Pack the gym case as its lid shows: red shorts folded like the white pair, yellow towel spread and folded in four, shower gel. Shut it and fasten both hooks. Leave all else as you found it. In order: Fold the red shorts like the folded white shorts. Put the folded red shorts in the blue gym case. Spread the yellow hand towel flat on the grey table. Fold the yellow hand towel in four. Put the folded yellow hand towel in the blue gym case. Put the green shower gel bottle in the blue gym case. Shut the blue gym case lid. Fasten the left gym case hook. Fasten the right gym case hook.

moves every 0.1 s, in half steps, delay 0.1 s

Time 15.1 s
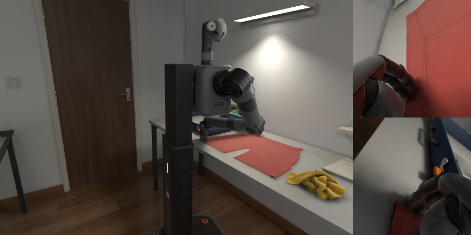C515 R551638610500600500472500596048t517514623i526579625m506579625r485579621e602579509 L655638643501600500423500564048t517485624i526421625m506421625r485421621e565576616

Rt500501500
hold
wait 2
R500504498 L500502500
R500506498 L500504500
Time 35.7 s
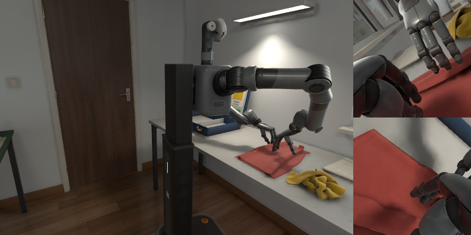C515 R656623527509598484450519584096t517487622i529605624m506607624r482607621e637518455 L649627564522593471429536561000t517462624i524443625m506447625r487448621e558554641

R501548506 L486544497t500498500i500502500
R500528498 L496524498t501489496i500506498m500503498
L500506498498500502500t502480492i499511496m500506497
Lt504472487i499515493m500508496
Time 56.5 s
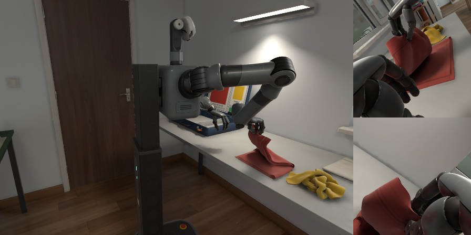C515 R616601539532593519584463540002t516542621i525560625m506561625r487554621e600514448 L574610583515596475422527556030t517476624i526430625m506430625r485430621e485519640

R462534477512500481500e496576480
R464532479512500481500e492576479
R466532479512500481500e488574479
R468536479512500481500
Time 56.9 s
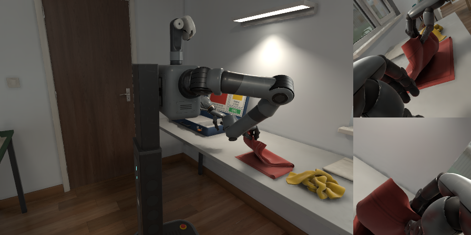C515 R609608534543587526578450537001t516543621i525560625m506561625r487554621e599527445 L575610583515596475422527556030t517476624i526430625m506430625r485430621e485519640

R471538482511500483500e485566493
R473542484511500483500e481570492
R475544484511500483500m500489495e480564498
R475542486509500483500e478562500
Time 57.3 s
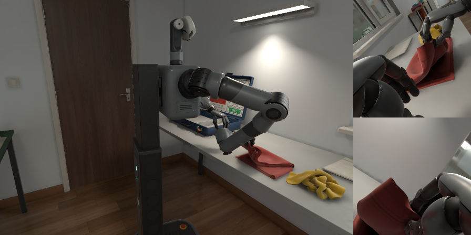C515 R603616531554577533571437532001t516543621i525560625m506561625r487554621e595542443 L575610583515596475422527556030t517476624i526430625m506430625r485430621e485519640

R477544486509500485500e472562496
R479546486509500487500e472558498
R481542488509500487500e472550500
R489526491t505524488e482532501
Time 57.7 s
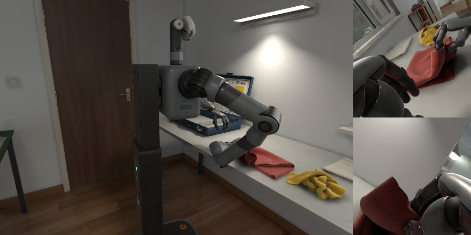C515 R598626528563567539562426527001t516543621i525560625m506561625r487553621e588558443 L574610583515596475422527556030t517476624i526430625m506430625r485430621e485519640

R496510496e494510500
R500502500
hold
hold
hold
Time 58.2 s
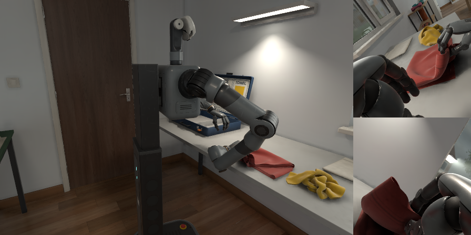C515 R598628528564566539561425526001t516543621i525560625m506561625r487553621e587559443 L575610583515596475422527556030t517476624i526430625m506430625r485430621e485519640

hold
R502500498
hold
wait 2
R494506500500498496500
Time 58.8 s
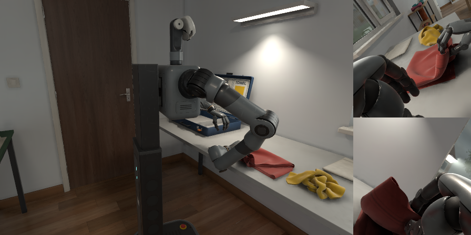C515 R598628527564566539561426526001t516543621i525560625m506561625r487553621e587559443 L575610583515596475422527556030t517476624i526430625m506430625r485430621e485519640

R490514497502498494500e484520495
R488518495e479526490
R491518493502500496500e483522493
R493518493502500496500
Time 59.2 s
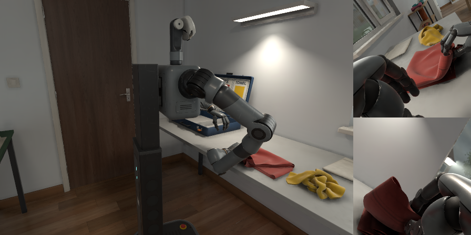C515 R596631527566563541559423525001t516543621i525560625m506561625r487553621e584564442 L574610583515596475422527556030t517476624i526430625m506430625r485430621e485519640

R493516493502500496500
R496508498t504517493i499483494m500491496r500501500
R500500500t502502499i499493497m500496498r500505500
R504496500t501491502i500500499m500500499r499508500
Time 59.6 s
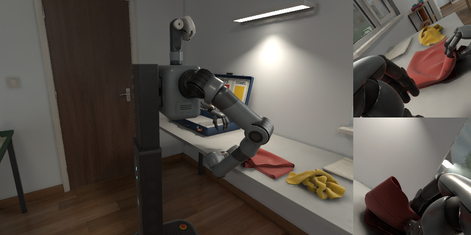C515 R595633526567562542557422525002t516542621i525560625m506561625r487555621e582566442 L575610583515596475422527556030t517476624i526430625m506430625r485430621e485519640

R504494502t501490502m500499499r499506500
R504494502t501487502i500505500m500504500r499507500
R502494500i500504500m500503500r500503500
R502494500t500489500i501507500m500506500r499506500
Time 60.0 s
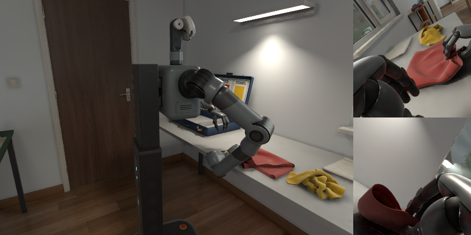C515 R596632526567562542557422525015t517531624i525562625m506562624r486562621e583565442 L575610583515596475422527556030t517476624i526430625m506430625r485430621e485519640

R504494502t500498500i500502500m500502500r500502500
R504494502t500497499i501506500m500506500r499507500
R502494500t500501500i500503500m500503500r500504500
R502494500t500496500i501507500m500507500r499507500
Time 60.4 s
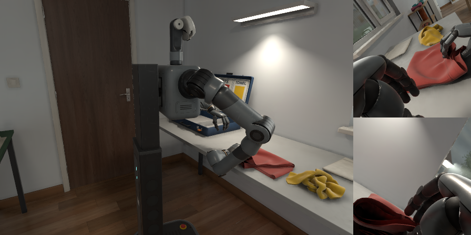C515 R597631527567562542557422525026t517525624i525567625m506567624r486567621e583564441 L575610583515596475422527556030t517476624i526430625m506430625r485430621e485519640

R504494500t500498500i500502500m500503500r500502500
R504494502t500493500i501506500m500507500r499507500
R502494502t500498500i500501500m500502500r500502500
R502494502t500494500i501506500m500507500r499507500
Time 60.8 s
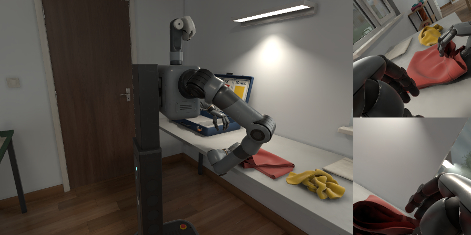C515 R597629527567562541557422525038t517519624i526574625m506574624r485574621e584563441 L575610583515596475422527556030t517476624i526430625m506430625r485430621e485519640

R500494500t500499500i500502500m500502500r500502500
R487496493t500494500i501506500m500505500r500505500
R471496486500500502500t500497500i500502500m500501500r500501500
R463496481498500504500t500494500i500503500m500503500r500503500
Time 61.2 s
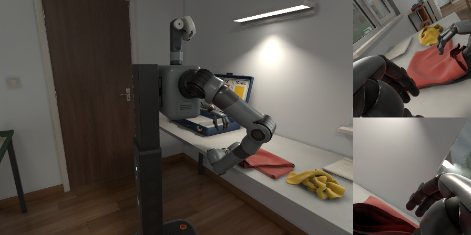C515 R595628526566562541558422525047t517515624i526578625m506578624r485578621e583563440 L575610583515596475422527556030t517476624i526430625m506430625r485430621e485519640

R462496479t500497500
R462496479498500502500t500499500i500502500m500502500r500502500
R463498481498500504500i500502500m500502500r500502500e480510476
R465498483e478510476
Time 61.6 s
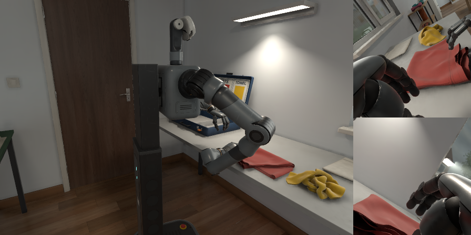C515 R586628521565565540560424526051t517513624i527580625m506580624r484580621e580565435 L575610583515596475422527556030t517476624i526430625m506430625r485430621e485519640

R467494481498500504500t500498500i500503500m500503500r500503500e480506476
R483476491495500510500t500497500i500503500m500503500r500503500
R502460498491500515500m500502500
R512452503489500517500t500495500i500505500m500505500r500505500
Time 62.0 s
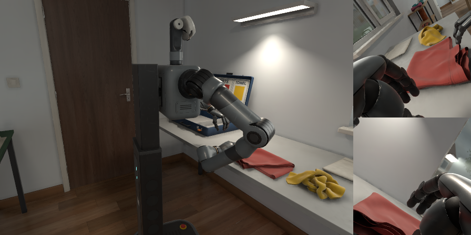C515 R582624519561569538564428528056t517511624i527583625m506583624r484583621e578564431 L574610583515596475422527556030t517476624i526430625m506430625r485430621e485519640

R512450503488500519500t500498500i500502500m500502500r500502500
R510450503488500519500t500494500i501506500m500506500r499506500
R508454503491500517500e513456483
R506472500495500510500
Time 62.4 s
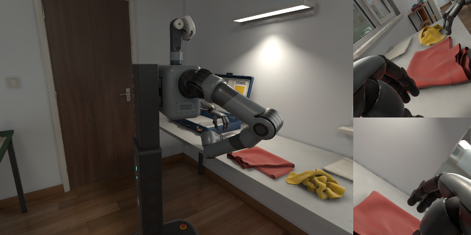C515 R584614519550581531573441534064t517507624i527587625m506587624r484587621e581554426 L575610583515596475422527556030t517476624i526430625m506430625r485430621e485519640

R502490500
hold
hold
R531500495494496505500t500497500i500503500m500503500r500503500 L523498488502490504500t500502500i500498500m500498500r500498500
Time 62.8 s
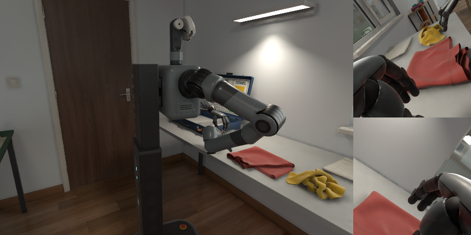C515 R584612519548582530575443535069t517504624i527590625m506590624r484590621e582550424 L575610583515596475422527556030t517476624i526430625m506430625r485430621e485519640

R563498489487492513500t500496500 L548498478505478510500t500507500i501493500m500493500r499493500
R577496486485490517500t500497500m500503500 L558498473505474512500t500513500i501488500m500487500r499489500
R575496488486490519500e504422476 L560498473505474512500t500517500i502484500m500484500r499484500
R573496488487492517500e503428482 L558498473505474512500t500517500i502483500m500483500r498483500
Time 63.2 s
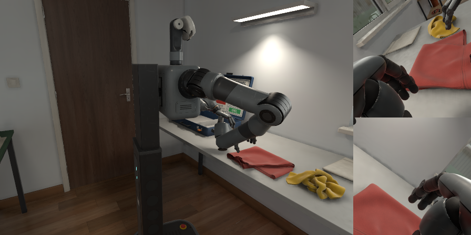C515 R599611517536590524578457545076t517501624i528592625m506593624r483593621e584535419 L586610578510598481411518542052t517487624i527419625m506418625r484419621e492528640

R571494488485492517500e499440488 L556496473505474510500
R573494488485490517500e499444492 L556496475505474510500
R573496488487490517500 L556496475505474510500
R575496486487492517500 L558496473507474513500
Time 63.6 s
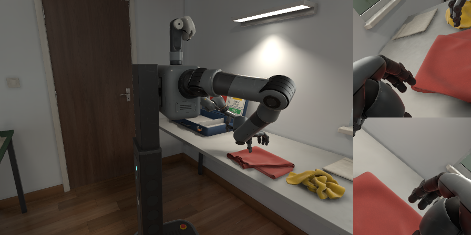C515 R614611514523596515579473555076t517501624i528592625m506593624r483593621e584523417 L598609572505599486403508524075t516499624i528407625m506407625r483407621e505535637

R573498488485492517500 L558500473507474513500
R571502496487492515500 L558508475505476508500
R570508504489492515500 L558518475505476508500
R569516512489492515500e536476553 L558522477505476508500
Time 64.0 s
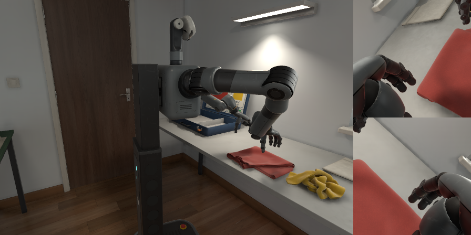C515 R628611512512599507578486561076t517501624i528592625m506593624r483593621e585518419 L609611567499599490400500508076t516499624i528407625m506407625r483407621e517540633

R569520516489490517500 L560522477505476508500e568520453
R571520516491492517500 L560524477503476508500
R569522516491492515500 L558522477503476508500
R567524516489492515500 L556524477505476508500
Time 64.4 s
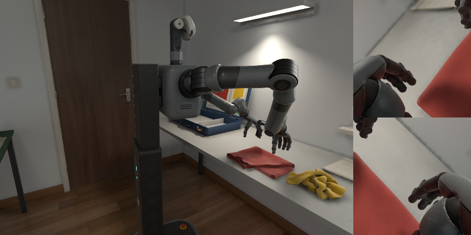C515 R643616515498600500574502567076t517501624i528592625m506593624r483593621e594512433 L622616562493599492401492489076t516499624i528407625m506407625r483407621e531545622

R563522515489492513500e530470617 L550526478505480506500
R545536512493496507500e520508578 L533542487502488502500
R521552508e510544527 L516554497
R504540500e504542498 L504538500
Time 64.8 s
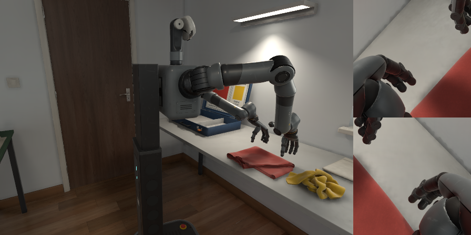C515 R654623518490599493570512570076t517501624i528592625m506593624r483593621e600509454 L632624559489599493403488477076t516499624i528407625m506407625r483407621e542550610

Re501520492
L498500500
hold
hold
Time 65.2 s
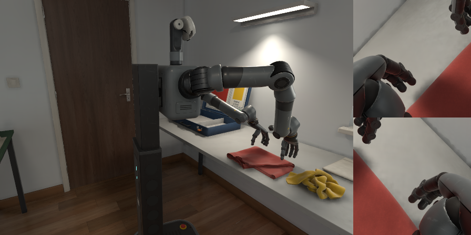C515 R655626518490599493571511570076t517501624i528592625m506593624r483593621e601514454 L632627559490599494403489477076t516499624i528407625m506407625r483407621e542552609

hold
hold
L502500500
hold
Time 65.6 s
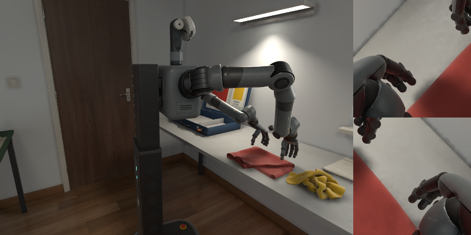C515 R655626518490599493571511570076t517501624i528592625m506593624r483593621e601514454 L632627559490599494403489477076t516499624i528407625m506407625r483407621e542552609

hold
hold
R502514504 L498514498502498500500
R503528506500500502500 L498528496
R504532504 L498536496500500502500
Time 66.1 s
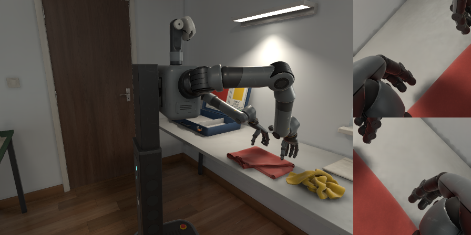C515 R655627518490599493571511570076t517501624i528592625m506593624r483593621e601515455 L632628559490599494403489477076t516499624i528407625m506407625r483407621e542553608

R502528502 L500532502
R500522500 L500526502e501506492
R498518500 L500518500e500502494
L500508500
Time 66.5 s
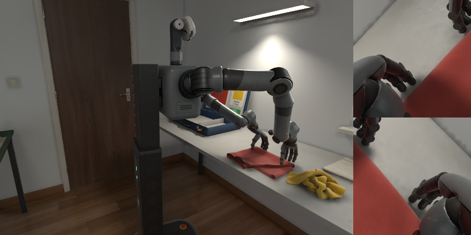C515 R655634519489599493571512570076t517501624i528592625m506593624r483593621e601521457 L632636559489599494403488477076t516499624i528407625m506407625r483407621e542556605

R500504498
L498500500
R500500500
L500500500
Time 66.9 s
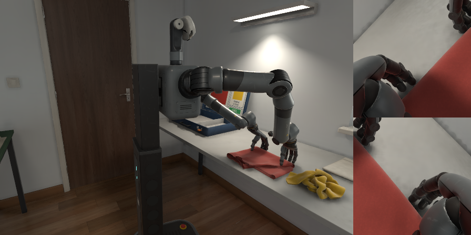C515 R655635519489599493571512570076t517501624i528592625m506593624r483593621e601522457 L632636559489599494403488477076t516499624i528407625m506407625r483407621e542556605

R500502500 L500502500
R500504500 L500506498
R498506500 L498508498
R498508500 L498506500
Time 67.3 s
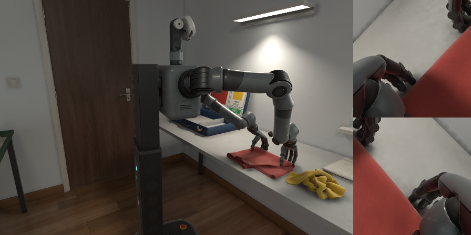C515 R655635519490599493571512570076t517501624i528592625m506593624r483593621e601522457 L632637558489599494403488477076t516499624i528407625m506407625r483407621e542556605

L500506500
R496508498 L500508500
Rm500501501 L500508500
Rt500502500i500498500m500499501r500498500 L498508500t500499500i500501500m500502500r500502500
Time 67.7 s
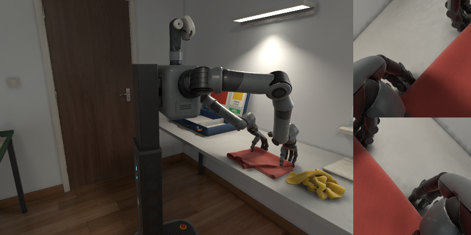C515 R655636519490599494571511570076t517501624i528592625m506593624r483593621e601524456 L632638558490599494403489477075t516499624i528407625m506407625r483407621e542557604

R496508498500500502500t500504500r501494500 Lt500498500i500500499m500501500r500505500
R494510496t500511501i500494501m500496501 L496508500t501489500i500505500m500504500
R492510495t501521500i499488501m500492500r500495500 L492508499t501478500i499511501m500507500r500504500
R493510493t501523499i499486500m500490500r500497500 L492508499t501475499i499513501m500510500r500503500
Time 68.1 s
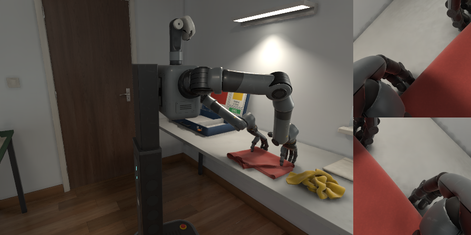C515 R655636519491599494571511570063t517510624i527587625m506591624r484587621e601524454 L631638558490599494403489477064t517491624i527412625m506409624r484412621e541557604

R493510493t502526496i499485498m500488499r500496500 L494508500t502472495i499517499m500513499r500505500
R495508494t502527492i499482496m500485498r501492500 L494508500t502473493i499518497m500515499r501509500
R494508496t501518495i499486497m500486499r501487500 L494506500t501482495i499516497m500514499r501513500
R496506496t500508498i499491499r501488500 L496506502t500492498i499510498r501513500
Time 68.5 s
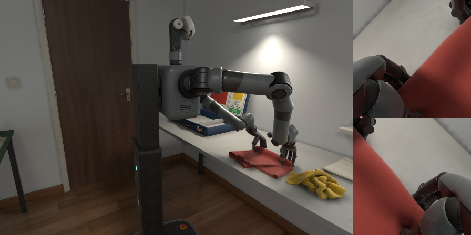C515 R654636518490599494571511570019t518537619i526568623m506574623r485579621e601524453 L630639558490599494403489477020t518464620i526429624m506425623r484420621e541558605

R497506494t499495502i500500501m500498501r501494500 L494506501t500503501i500502500m500503500r501506500
R497504494t499487503i500505501m500502501r500499500 L492504499t499511503i500498501m500500501
R495506494t499480504i501509502m500507502r500505500 L492506499t499519503i501492501m500494501r500495500
R495506494t499484503i500505501m500502501r500501500 L494506500t499515503i500496501m500498501r500499499
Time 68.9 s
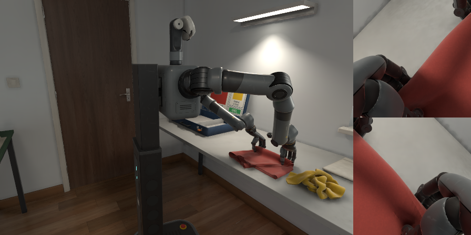C515 R653636517490599494571512570027t518529621i526572624m506573624r485574621e601524452 L629639558490599494403488477027t518471622i526428624m506427624r485426621e540558605

R495506494t499485503i500504501m500503501r500502500 L494506500t499514502i500496501m500497501r500499499
R495508494t499492501i500499500m500499500r500498500 L494506500t499508501i500501500m500501501r500503500
R495508494m500498500r500498500 L492508499t500498500m500501500r500505500
R495508494t499502500i500497500r500497500 L492508499t500488499i500505499m500502500
